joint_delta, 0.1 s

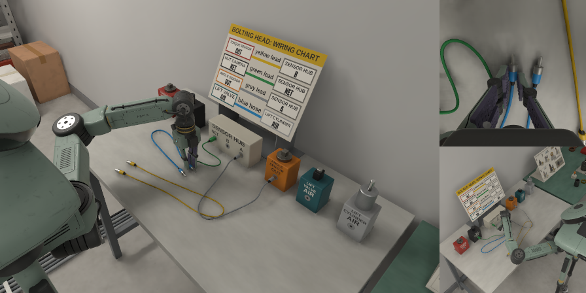R joints -65 97 77 108 -103 -98 55, 684 78 21, 0 -5 -100, -99 16 0, 13. Torso joints 577. Base. Camera 92 -593 801, 59 52 -62, 67 -74 1

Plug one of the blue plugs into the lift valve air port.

R500499502500499498500487 B500500500
